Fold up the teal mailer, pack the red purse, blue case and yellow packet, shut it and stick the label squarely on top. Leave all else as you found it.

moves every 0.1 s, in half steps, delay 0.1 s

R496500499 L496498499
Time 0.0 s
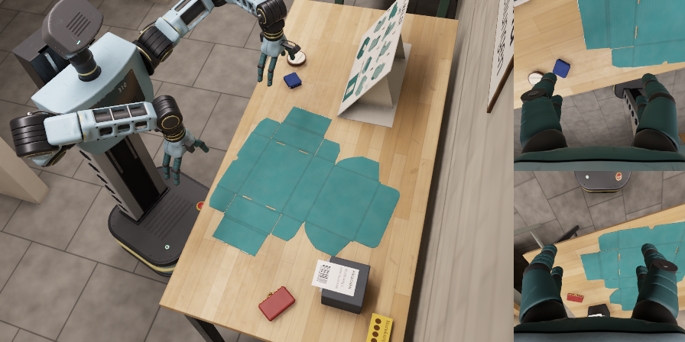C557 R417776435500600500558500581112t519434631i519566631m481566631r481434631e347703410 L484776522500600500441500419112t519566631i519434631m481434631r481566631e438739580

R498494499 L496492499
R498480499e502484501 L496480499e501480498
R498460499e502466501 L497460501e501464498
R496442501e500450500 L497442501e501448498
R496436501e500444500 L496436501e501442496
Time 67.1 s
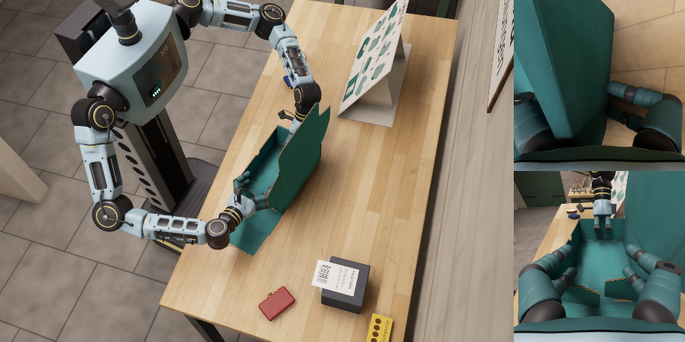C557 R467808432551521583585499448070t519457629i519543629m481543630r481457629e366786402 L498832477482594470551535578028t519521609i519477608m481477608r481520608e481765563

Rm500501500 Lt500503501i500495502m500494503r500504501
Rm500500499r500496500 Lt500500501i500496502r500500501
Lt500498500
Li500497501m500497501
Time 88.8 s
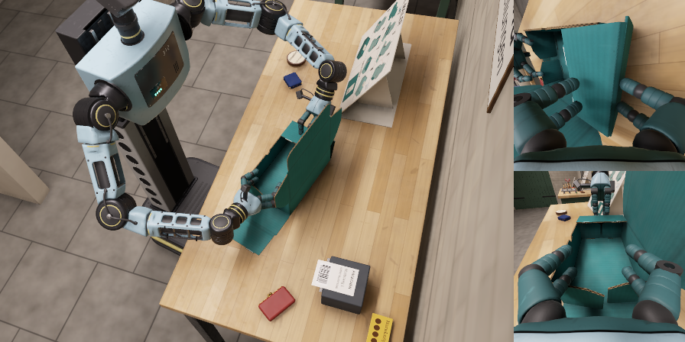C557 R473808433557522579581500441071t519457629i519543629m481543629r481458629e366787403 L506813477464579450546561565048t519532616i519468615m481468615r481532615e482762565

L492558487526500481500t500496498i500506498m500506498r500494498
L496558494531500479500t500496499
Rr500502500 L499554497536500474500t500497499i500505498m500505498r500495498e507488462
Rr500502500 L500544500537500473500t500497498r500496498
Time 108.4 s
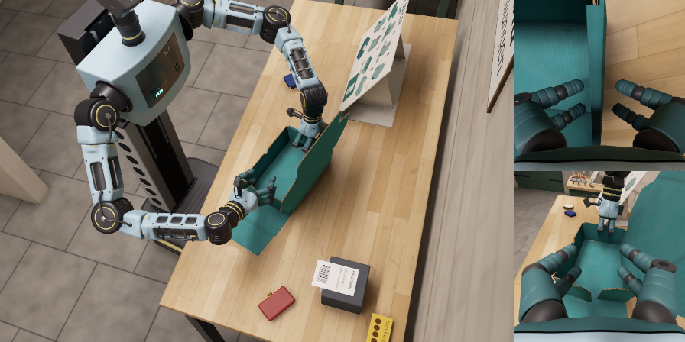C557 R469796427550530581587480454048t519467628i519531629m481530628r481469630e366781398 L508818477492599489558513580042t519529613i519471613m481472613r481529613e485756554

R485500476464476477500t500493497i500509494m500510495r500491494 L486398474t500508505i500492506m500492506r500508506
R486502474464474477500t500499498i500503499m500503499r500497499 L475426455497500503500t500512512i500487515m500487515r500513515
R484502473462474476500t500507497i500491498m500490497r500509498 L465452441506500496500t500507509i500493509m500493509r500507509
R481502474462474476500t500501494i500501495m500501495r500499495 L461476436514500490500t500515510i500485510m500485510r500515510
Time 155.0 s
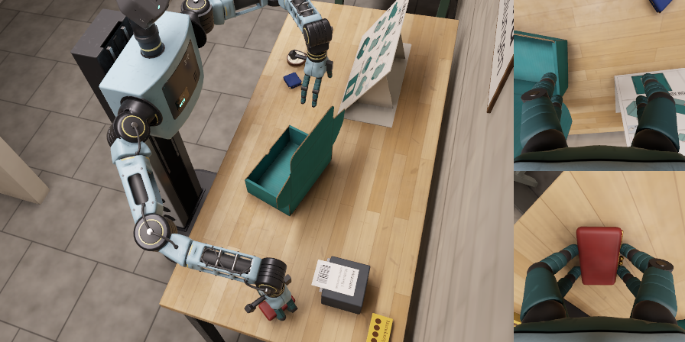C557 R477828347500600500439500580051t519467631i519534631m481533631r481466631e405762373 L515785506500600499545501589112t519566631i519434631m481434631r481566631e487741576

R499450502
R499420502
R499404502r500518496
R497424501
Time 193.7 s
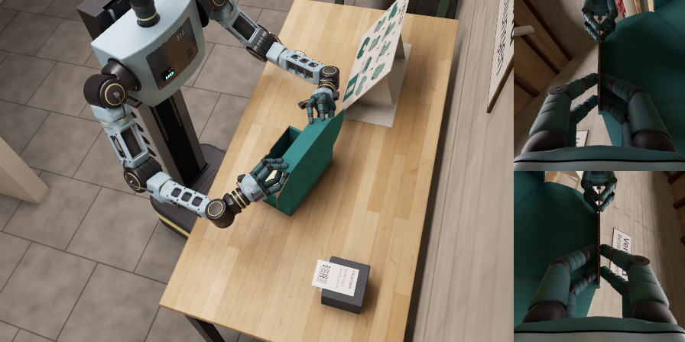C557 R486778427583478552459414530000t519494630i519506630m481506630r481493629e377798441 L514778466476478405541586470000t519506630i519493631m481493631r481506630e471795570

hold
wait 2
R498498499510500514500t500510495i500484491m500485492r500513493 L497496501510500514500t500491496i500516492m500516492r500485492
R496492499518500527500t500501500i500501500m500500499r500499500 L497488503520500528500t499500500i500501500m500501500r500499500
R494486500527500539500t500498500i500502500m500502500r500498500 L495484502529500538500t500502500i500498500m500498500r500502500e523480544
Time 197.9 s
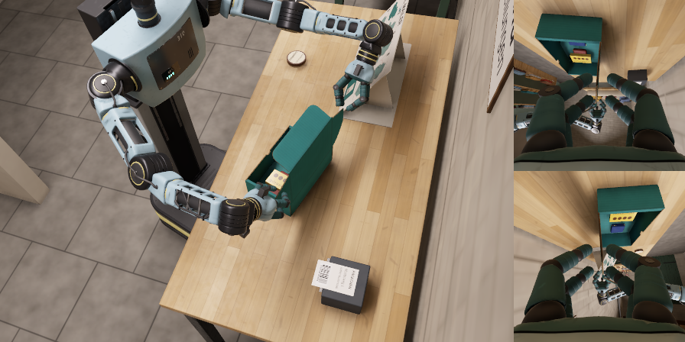C557 R482779404540571558420497560016t519484631i519517631m481517631r481484631e399757416 L534780477458570443583503444017t518517631i519484631m481484631r481517631e498756556

Rt500501500i500498500m500498500r500502500 L479528480t500498500i500501500m500501500r500498500
R502508511t500507498i500491497m500491497r500509497
Rt500511496i500486494m500485494r500514494 Lt500498501i500501502m500502502r500499502
Rt500517492i500477488m500477488r500523488 Lt500496500m500503501r500498501
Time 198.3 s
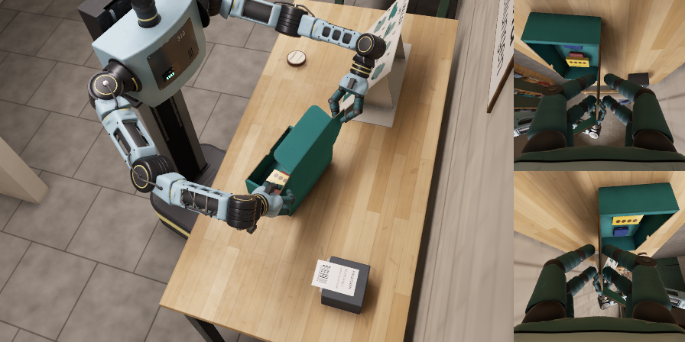C557 R485784408541571557421498561001t519491629i519508628m481509629r481492628e398760417 L531785473459571442583503445011t518514631i519486631m481487631r481514630e497759556

Rt500515492i500478487m500477486r500522487 L497498501t500495500i500504500m500504500r500496500
Lt500495500i500505500m500506500r500495500
Lt500496500i500505500
Ri500480488 Li500505500m500505500r500496500
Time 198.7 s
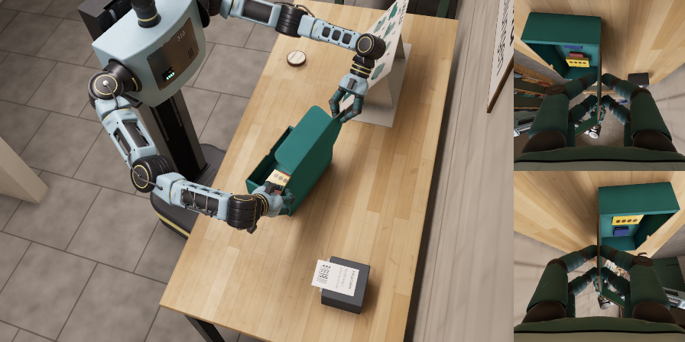C557 R485784408541571557421497561000t519493628i519506628m481507628r481494628e398760417 L531785473459571442583503445002t518509631i519491631m481491631r481509631e497759556

Lt500501500i500505500m500500499r500495500
Lt500495498i500507497m500508496r500494497
Lt500487493i500518490m500520489r500482490
Lt500480489i500527482m500529482r500473482
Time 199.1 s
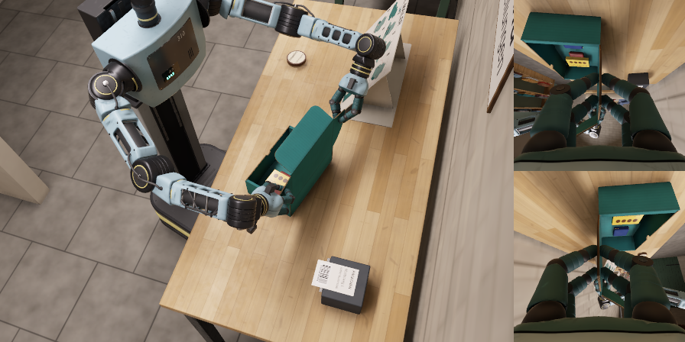C557 R485784408541571557421497561000t519493628i519506628m481507628r481494628e398760417 L531785473459570442583503445000t518507630i519494631m481493631r481506630e497759556

Lt500479488i500528480m500530480r500472481
Lt500480489i500528481
Lr500473482
Lm500529481
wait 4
R496498501 L499498504
hold
L501498504
hold
hold
hold
R490498505498516499500e470516490 L493496508501484498500
R484498509498532499500 L487496513501468498500
R480498516498544499500 L480496514501456498500
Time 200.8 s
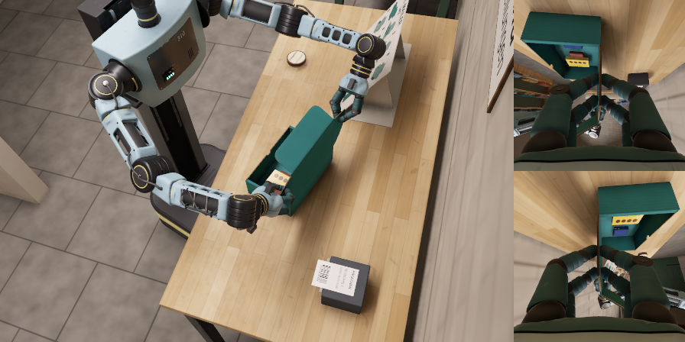C557 R484784408545571554425498566000t519493628i519506628m481507628r481494628e394763416 L531785473463571440587503450000t518507630i519494631m481493631r481506630e497761560

R478498520500548500500 L476496515501450498500
R480498521500550500500 L475496512500450500500
R485498520500550500500 L476498509500448500500
R486498521500552500500 L475498506500450500500
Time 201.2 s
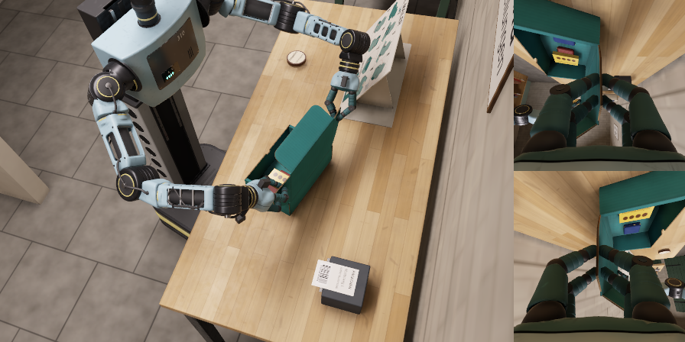C557 R482784410556572541442499582000t519492628i519506627m481507628r481494628e382770415 L528785475479572433596502472000t518507630i519495631m481493631r481506630e496767572

R488498523500550500500 L473498503500450500500
R490498524500550500500i500482489 L474498502500450500500
R491498525500550500500 L473498499500450500500
R493498525500550500500 L473498499500450500500
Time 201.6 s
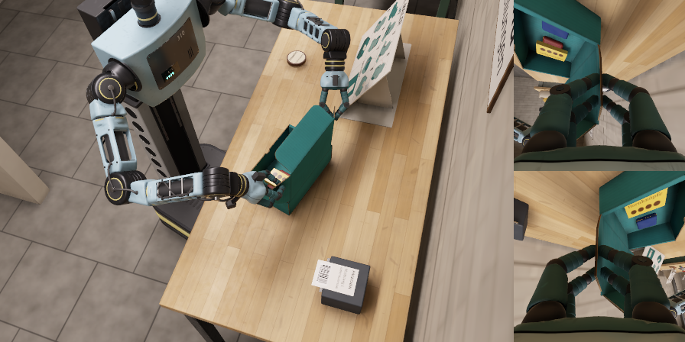C557 R481784413565572523467499595000t519492628i519505627m481507628r481494628e374773415 L525785475499572431600502500000t518507630i519495630m481493631r481506630e494769580

R493500525500550500500 L473498497500450500500
R495500526500550500500 L476498496500450500500
R498500525500550500500 L477498492500450500500
R502500526500550500500 L476498490500448500500
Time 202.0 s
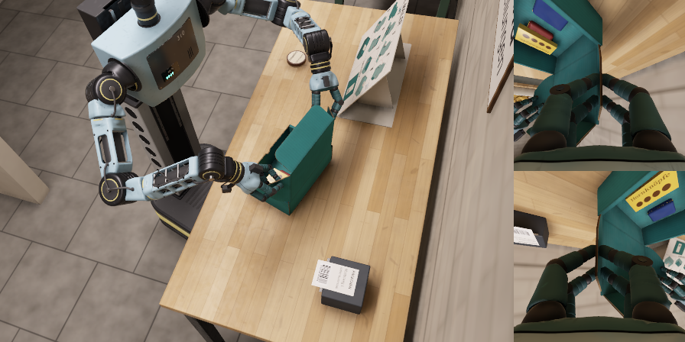C557 R480784416569572504495499600000t519492628i519505627m481507628r481494628e371775415 L522785475518572433596501527000t518507630i519495630m481494631r481506630e493770581

R503500527500550500500 L476498490500448500500
R504500525500552500500 L479498488500448500500
R504500525498552499500 L479498488501450498500
R507500523498552499500 L479498486501450498500
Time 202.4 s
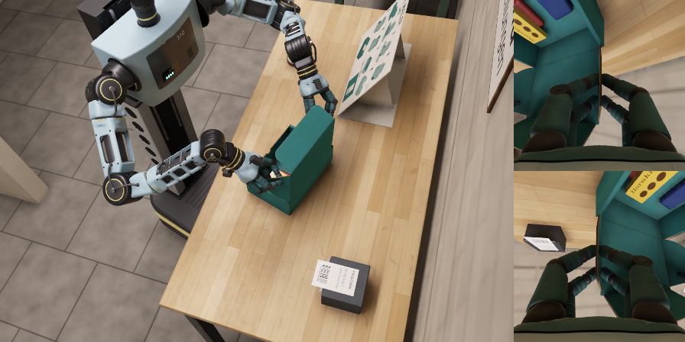C557 R480784420566573482526500596000t519492628i519505627m481507628r481494628e376777418 L518784473538573443583501556000t518507630i519495630m481494631r481506630e492772576

R509500524498550499500 L480498485501450498500
R511500523500550500500 L482498483501448498500
R512500521500550500500 L483498481503448499500
R512500521500552500500 L483498481503448499500
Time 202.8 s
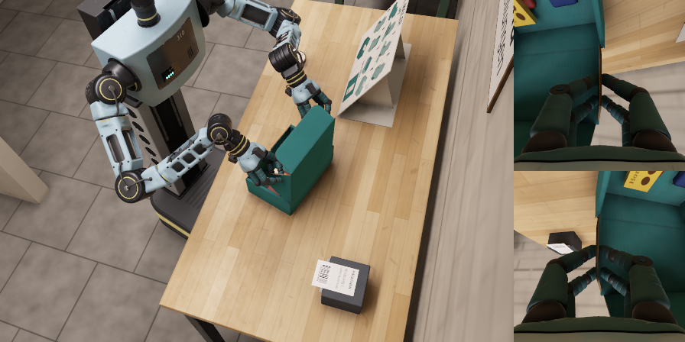C557 R482784423559572464552500585000t519492628i519505627m481507628r481494628e384779422 L516784471553572456564500577000t518507630i519495630m481494631r481506630e491774566

R509500522496550499500 L482500485501452498500
R496508524489538488500 L475508498491464489500
R480516527483524475500 L467516510483476477500
R466524531476510466500 L459522522476488466500
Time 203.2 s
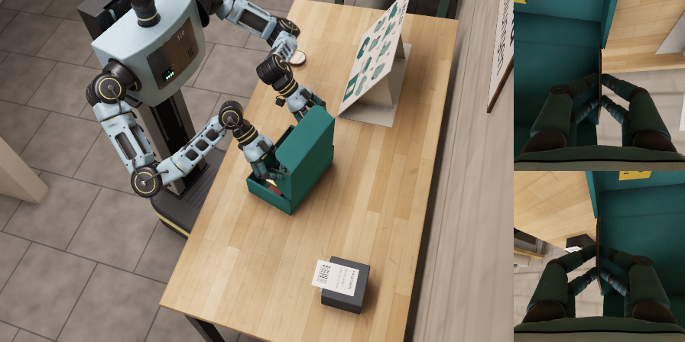C557 R482785426553568449570500572000t519492628i519505627m481507628r481494628e390781426 L513785470565568466545501589000t518507630i519495630m481494631r481506630e489776559

R460530531473504461500 L457528527473494461500
R460534529471502460500 L459532528471498460500
R461538527472500459500 L461536527471500460500
R464542526469498460500 L464538526472502459500
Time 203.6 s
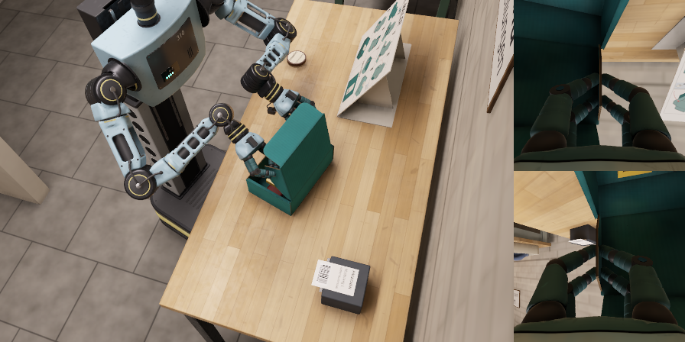C557 R476789430564546439571495570000t519492628i519505627m481507628r481494628e378786426 L507790474579546459544505590000t518507630i519495630m481494631r481506630e486782568

R465544522469496460500 L466540524472504459500
R466546520469494462500 L469542523475506457500
R467548516466492463500 L473544522475508457500e482514540
R469550515466490465500 L476546521477510456500e484512533
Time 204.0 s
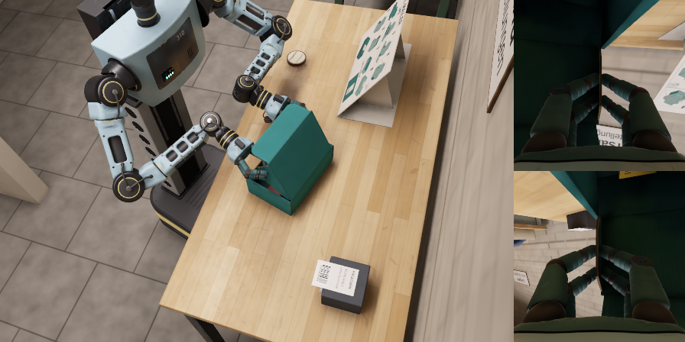C557 R472794433572523435568492573000t519492628i519505627m481507628r481494628e367789427 L503795477585524453547508588000t518507630i519495630m481494631r481506630e482785576

R473550512467490467500 L478544520479510457500t501481489m500528482r500472481e487510525
R480538510474492476500 L485532514485508469500
L491518507
hold
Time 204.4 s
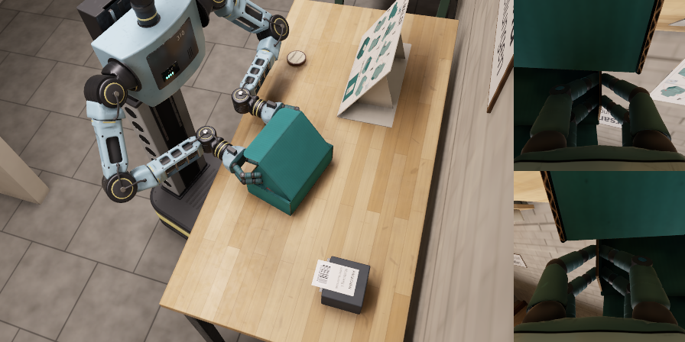C557 R468800435577500436563494577000t519492628i519505627m481507628r481494628e362790428 L500801480585500447553507585000t519507630i519494631m481494631r481506630e481787579

L497500501
hold
R500502500500500500500i500483490m500478486r500521487
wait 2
Rt500507497i500491496m500488494r500511494
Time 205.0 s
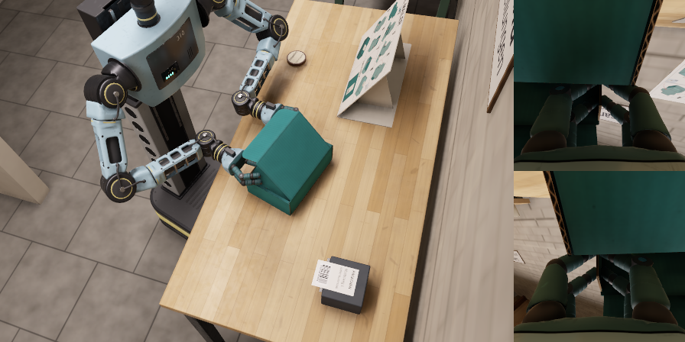C557 R468801435578498437563494578000t519492628i519505627m481507628r481494628e362790428 L500802480585499447553507584000t519507630i519494631m481494631r481506630e481787579

Rt500499500i500499500m500499500r500499500
Rt500498500i500502500m500502500r500498500
Rt500496500i500504500m500504500r500496500
R498504499t500494501i500509501m500507501r500493501
Rt500492502i500510502m500509502r500490502
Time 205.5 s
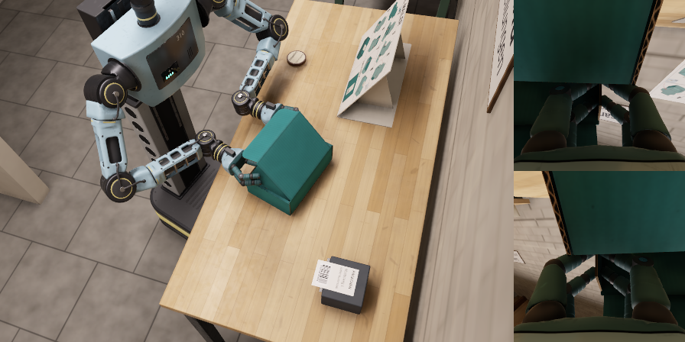C557 R468801435578498437563494578006t518487629i519509628m481511629r481489628e362790428 L500801480585499447553507584000t519507630i519494631m481494631r481506630e481787579

Rt500492502i500509503r500491502
Rt500496501i500506502m500506502r500494502
R479500512i500504501
R444502534i500503501
